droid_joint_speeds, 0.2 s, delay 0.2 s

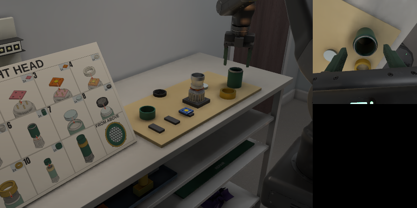R joints 36 53 63 0 64 -151, 525 -414 112, 0 0 -100, -91 -42 -1, 76. Torso joints 460. Base. Camera -36 760 560, 57 -69 -45, -77 -64 0

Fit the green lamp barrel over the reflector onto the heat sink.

[0.00, 0.10, 0.05, 0.00, -0.15, 0.00, 0.30, 0.000, 0.000, 0.000, 0.00]
